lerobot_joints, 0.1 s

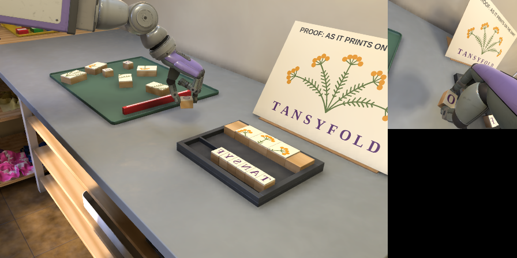R joints 16 78 19 -13 -43 22, 621 -175 81, -1 1 -100, 86 -52 -1, 10, tips 15 25 122, 15 66 123, 7 33 70, -8 29 64, -17 31 57. Torso joints 710. Base. Camera 99 -868 443, 55 70 -46, 79 -61 2
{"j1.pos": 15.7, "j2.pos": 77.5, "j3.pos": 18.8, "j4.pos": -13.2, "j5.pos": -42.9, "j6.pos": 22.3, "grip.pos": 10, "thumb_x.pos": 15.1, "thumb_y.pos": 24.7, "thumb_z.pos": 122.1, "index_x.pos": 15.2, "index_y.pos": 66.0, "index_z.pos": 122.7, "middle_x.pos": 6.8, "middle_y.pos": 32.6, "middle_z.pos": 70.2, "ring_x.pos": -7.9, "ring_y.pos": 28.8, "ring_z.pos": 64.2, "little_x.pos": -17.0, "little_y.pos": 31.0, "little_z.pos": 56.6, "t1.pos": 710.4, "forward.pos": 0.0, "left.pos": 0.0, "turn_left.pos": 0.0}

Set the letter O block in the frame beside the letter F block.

{"j1.pos": 25.5, "j2.pos": 77.6, "j3.pos": 25.7, "j4.pos": 5.4, "j5.pos": -41.0, "j6.pos": -8.9, "grip.pos": 0, "thumb_x.pos": 16.2, "thumb_y.pos": 37.7, "thumb_z.pos": 118.9, "index_x.pos": 17.0, "index_y.pos": 55.0, "index_z.pos": 120.9, "middle_x.pos": 6.8, "middle_y.pos": 32.1, "middle_z.pos": 70.7, "ring_x.pos": -8.2, "ring_y.pos": 28.6, "ring_z.pos": 63.4, "little_x.pos": -16.1, "little_y.pos": 30.2, "little_z.pos": 57.8, "t1.pos": 710.4, "forward.pos": 0.0, "left.pos": -0.2, "turn_left.pos": 0.0}
